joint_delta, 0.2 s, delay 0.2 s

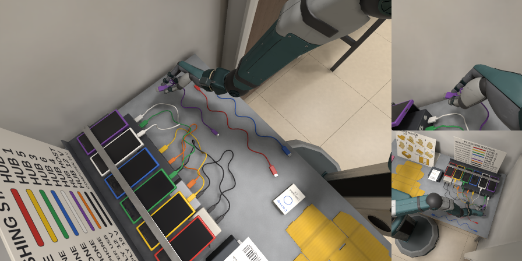R joints -30 73 89 -50 74, 655 380 140, 31 84 -44, 94 -35 0, 3, tips 12 32 125, 16 55 126, 6 45 63. Torso joints 814. Base. Camera 311 502 719, 27 -16 -95, -64 -77 -5

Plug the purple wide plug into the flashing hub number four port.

R502505493502499497t504515496i502486495m500500500 B500500500
